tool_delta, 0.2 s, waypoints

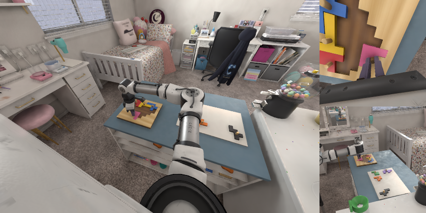R -184 559 496, 1 100 1, 13 1 -99, 12. Base. Camera 595, 0 70 71, 100 0 0

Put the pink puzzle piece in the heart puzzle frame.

R500500501500500499520 B500500500
